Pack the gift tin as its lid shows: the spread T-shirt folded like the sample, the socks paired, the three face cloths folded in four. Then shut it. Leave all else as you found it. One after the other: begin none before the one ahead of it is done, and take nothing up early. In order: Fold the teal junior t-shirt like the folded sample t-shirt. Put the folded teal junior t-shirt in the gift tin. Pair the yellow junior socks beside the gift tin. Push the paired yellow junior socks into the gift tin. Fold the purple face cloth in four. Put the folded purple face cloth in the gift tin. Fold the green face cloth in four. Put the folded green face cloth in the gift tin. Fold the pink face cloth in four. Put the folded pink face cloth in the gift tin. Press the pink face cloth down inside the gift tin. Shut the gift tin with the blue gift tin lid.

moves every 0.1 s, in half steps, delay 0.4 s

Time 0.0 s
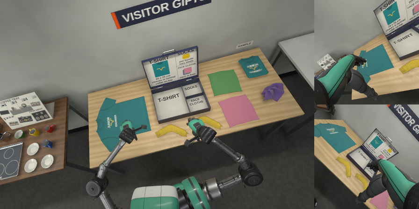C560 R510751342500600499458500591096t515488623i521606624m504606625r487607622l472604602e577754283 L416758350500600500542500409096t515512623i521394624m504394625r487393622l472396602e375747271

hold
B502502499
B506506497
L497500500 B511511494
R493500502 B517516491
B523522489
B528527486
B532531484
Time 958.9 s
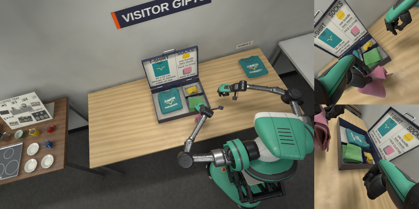C560 R568826439492600504410491543000t521544580i517547624m506543574r490540566l478539560e677794412 L527811399501600494522494403008t516468625i521444626m504444625r487451622l472450609e490789309

B507557499
B506552500
B505545500
B504535499
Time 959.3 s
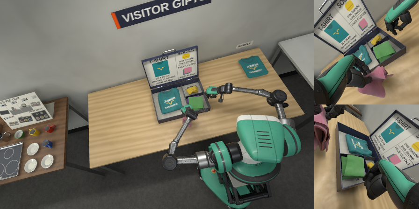C560 R543826436492600504410491543000t521544580i517547624m506543574r490540566l478539560e653794409 L502811397501600495521494402008t516468625i521444626m504444625r487451622l472450609e465789306

B503523500
B501511500
hold
hold
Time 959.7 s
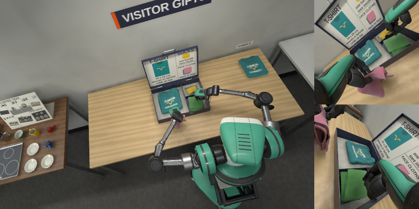C560 R524826434493600504410491543000t521544580i517547624m506543574r490540566l478539560e634793407 L483811395502600495521494402008t516468625i521444626m504444625r487451622l472450609e446789305

hold
hold
hold
hold
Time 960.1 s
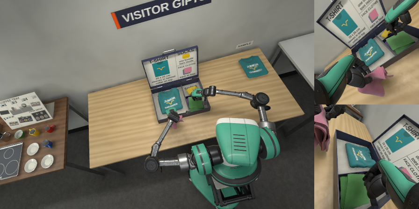C560 R522826434492600504410491543000t521544580i517547624m506543574r490540566l478539560e631793407 L481811394501600495521494402008t516468625i521444626m504444625r487451622l472450609e443789304

hold
hold
hold
hold
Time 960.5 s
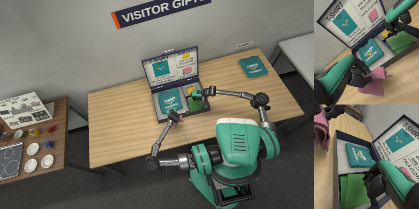C560 R522826434492600504410491543000t521544580i517547624m506543574r490540566l478539560e631794407 L480811394501600495521494402008t516468625i521444626m504444625r487451622l472450609e443789304

hold
hold
hold
hold
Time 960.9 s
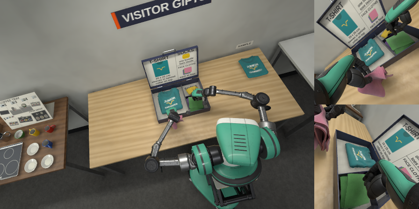C560 R522826434492600504410491543000t521544580i517547624m506543574r490540566l478539560e631794407 L481811394501600495521494402008t516468625i521444626m504444625r487451622l472450609e443789304

R497504500502500501500
R495510503502500504500
R491516505502502507500
R488520505504502508500
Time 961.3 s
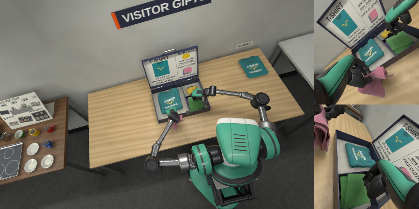C560 R522826434492600504410491543000t521544580i517547624m506543574r490540566l478539560e631794407 L481811394501600495521494402008t516468625i521444626m504444625r487451622l472450609e443789304

R485524506505502509500
R483526504507502511500
R482528506507502511500
R484528507507502511500
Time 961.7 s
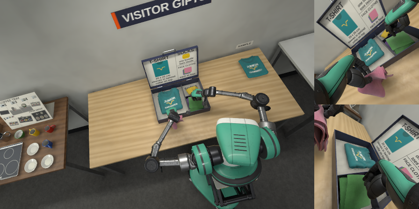C560 R520829435488599506411487544000t521544580i517547624m506543574r490540566l478539560e631796407 L481811394501600495521494402008t516468625i521444626m504444625r487451622l472450609e443789304

R485524506505500509500
R487520503504500508500
R492514504502502507500
R495510503502502504500
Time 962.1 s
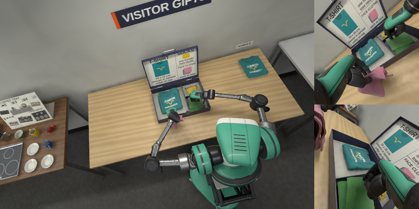C560 R516834437481598511413478544000t521544580i517547624m506543574r490540566l478539560e631801406 L481811394501600495521494402008t516468625i521444626m504444625r487451622l472450609e443789304

hold
R498502499502500501500
R500500500
hold
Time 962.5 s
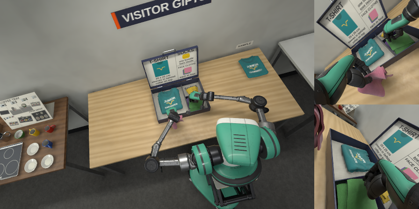C560 R514838438476596512415473545000t521544580i517547624m506543574r490540566l478539560e630804406 L481811394501600495521494402008t516468625i521444626m504444625r487451622l472450609e443789304

hold
hold
hold
R500502500
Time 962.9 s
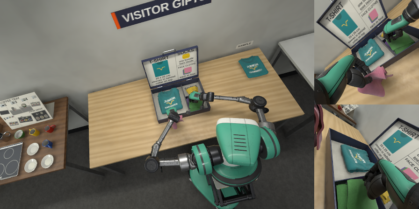C560 R513838438476596513415473544000t521544580i517547624m506543574r490540566l478539560e630804406 L481811394501600495521494402008t516468625i521444626m504444625r487451622l472450609e443789304

R500506500
R498512499
R498514499
R500514497
R500514497
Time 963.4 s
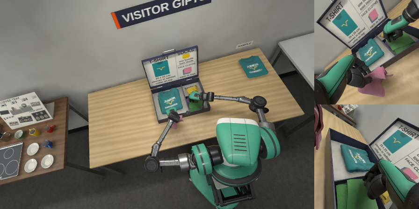C560 R513839438476596513415473544000t521544580i517547624m506543574r490540566l478539560e630804406 L481811394501600495521494402008t516468625i521444626m504444625r487451622l472450609e443789304

R500514500
R500514500
R500512497
R500510497
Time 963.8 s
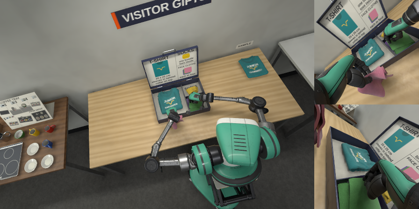C560 R513842437476596513415473544000t521544580i517547624m506543574r490540566l478539560e630806405 L481811394501600495521494402008t516468625i521444626m504444625r487451622l472450609e443789304

R501506498
R501504498
R501504496
R502502491e504494501
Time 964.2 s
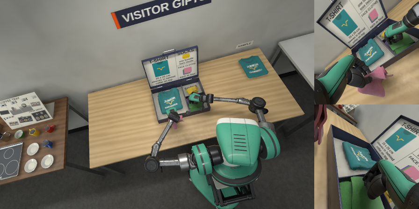C560 R513844437476596513415473544000t521544580i517548624m506543574r490540566l478539560e630808405 L481811394501600495521494402008t516468625i521444626m504444625r487451622l472450609e443789304

R505502488
R506500487
R504502485
R505500488
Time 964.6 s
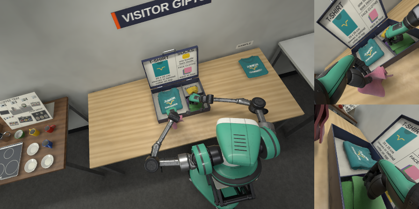C560 R513846436476596513415473544000t521544580i517548624m506543574r490540566l478539560e631808405 L481811394501600495521494402008t516468625i521444626m504444625r487451622l472450609e443789304

R504500493
R502500494
hold
hold
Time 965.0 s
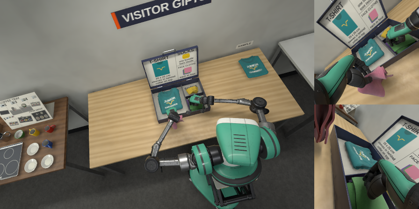C560 R514846433476596513415472544000t521544580i517548624m506543574r490540566l478539560e632808405 L481811394501600495521494402008t516468625i521444626m504444625r487451622l472450609e443789304

hold
R500492500
R501482498
R501472498
R502466501
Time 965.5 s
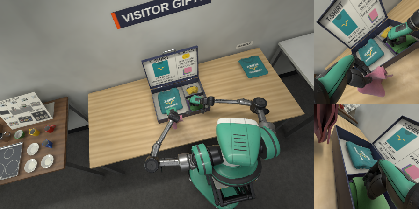C560 R514846433476596513415472544000t521544580i517548624m506543574r490540566l478539560e632808405 L481811394501600495521494402008t516468625i521444626m504444625r487451622l472450609e443789304

R500466503
R500468503
R503476503498496496500
R506482505495494491500
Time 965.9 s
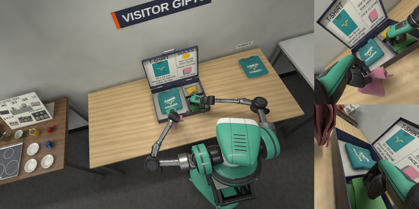C560 R515841433476596513415473544000t521544580i517548624m506543574r490540566l478539560e633806405 L481811394501600495521494402008t516468625i521444626m504444625r487451622l472450609e443789304

R506484508495492488500
R508486509495492488500
R511488509496492489500
R514488509496492489500e496478502
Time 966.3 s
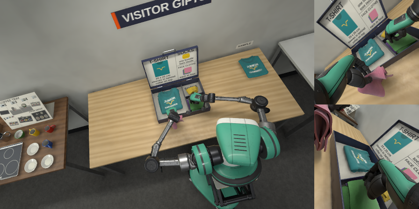C560 R515836434479597511413476543000t521544580i517548624m506543574r490540566l478539560e632802406 L481811394501600495521494402008t516468625i521444626m504444625r487451622l472450609e443789304

R517490511495492488500
R518490513495492488500
R520494514493492489500
R521494515496492489500
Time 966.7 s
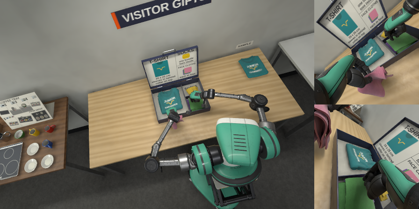C560 R518834436487599507409485538000t521544580i517548624m506543574r490540566l478539560e630798406 L481811394501600495521494402008t516468625i521444626m504444625r487451622l472450609e443789304

R523496514496492489500
R519496511496494492500
R514498509497496495500
R510498506498498496500
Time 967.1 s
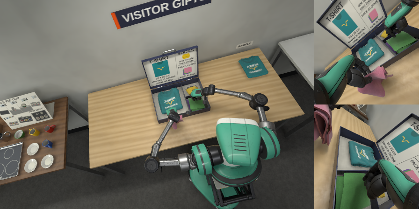C560 R522832439495600502406494533000t521544580i517548624m506543574r490540566l478539560e629796407 L481811394501600495521494402008t516468625i521444626m504444625r487451622l472450609e443789304

hold
hold
R500500500
hold
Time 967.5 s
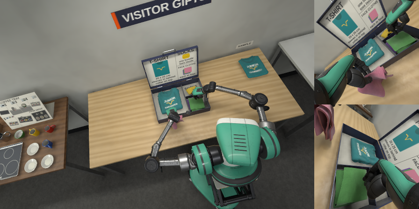C560 R526832441500600500405500530000t521544580i517548624m506543574r490540566l478539560e629795407 L481811394501600495521494402008t516468625i521444626m504444625r487451622l472450609e443789304

hold
R508498499 L503498500
R519494503 L507498501
R532490506502502501500 L514500502
R540490508500504503500 L519500503
R547490506500504503500e545496493 L523500504
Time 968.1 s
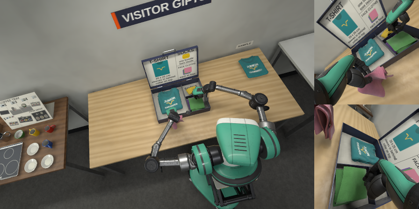C560 R526832441500600500405500530000t521544580i517548624m506543574r490540566l478539560e629795407 L481811394501600495521494402008t516468625i521444626m504444625r487451622l472450609e443789304

R550488505500504503500e549494491 L525500505
R553488505 L527502505
R553490505500504503500 L530502504
R551490504500504503500 L533502507
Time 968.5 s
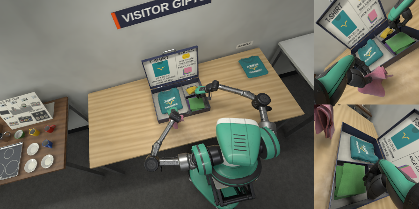C560 R533830442498600501405498532000t521544580i517548624m506543574r490540566l478539560e637795406 L484811395501600495521495402008t516468625i521444626m504444625r487451622l472450609e443788307

R550492503500504503500 L535502508
R551492501502504501500 L536502507
R551494501502504501500 L538504508
R551494498 L542506509
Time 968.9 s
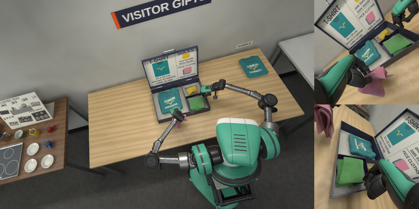C560 R544828443496600502406496535000t521544580i517548624m506543574r490540566l478539560e647795403 L490811396501600495521495402008t516468625i521444626m504444625r487451622l472450609e443788313

R552494497499502502500 L546508510500502500500
R552496494e543496476 L549508513500504500500
R550496493500502503500e546494473 L552510515501504498500
R550496493 L554512516501504498500
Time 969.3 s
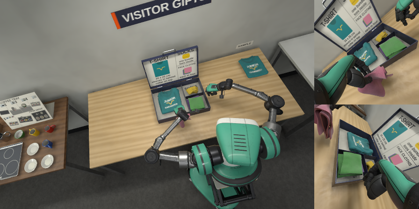C560 R555827444495600503407494537000t521544580i517548624m506543574r490540566l478539560e657796399 L497812398501600495521495402008t516468625i521444626m504444625r487451622l472450609e444788321

R549498491502502501500 L554512516500504500500e518494554
R545498493 L551510517
R542498493500502500500 L551508517500502500500
R541500495499502502500 L550512515
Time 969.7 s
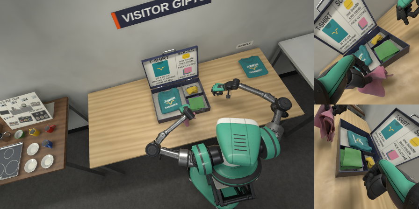C560 R565826443493600503408492539000t521544580i517548624m506543574r490540566l478539560e666796394 L508815401501600495519495402008t516468625i521444626m504444625r487451622l472450609e446788332

R537498497500502500500 L548510517
R534498497500504500500 L547508518
R532498496 L546508520
R528500497 L541506519
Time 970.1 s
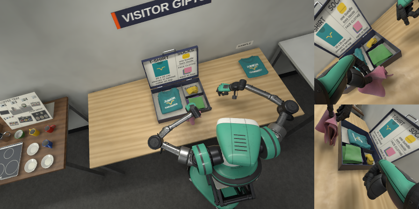C560 R575825441492600504409491540000t521544580i517548624m506543574r490540566l478539560e673795388 L519817405501600494517494402008t516468625i521444626m504444625r487451622l472450609e451787343

R521500499500502500500 L534506515e521494531
R514500499 L525504511
R510498498 L518502507
L509498505
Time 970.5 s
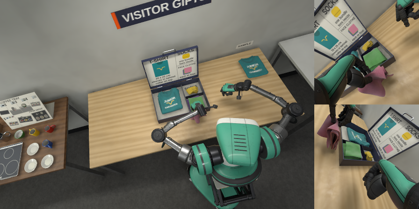C560 R582825441492600504409491542000t521544580i517548624m506543574r490540566l478539560e678795383 L529819409501600494517494402008t516468625i521444626m504444625r487451622l472450609e457787353

hold
R500500500
hold
hold
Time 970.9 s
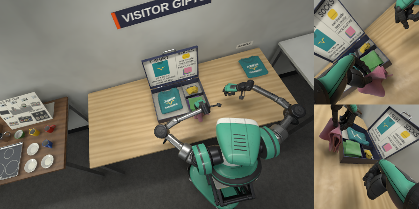C560 R585825441492600504410491542000t521544580i517548624m506543574r490540566l478539560e679796382 L534820411501600494517494402008t516468625i521444626m504444625r487451622l472450609e460786357

hold
hold
hold
hold
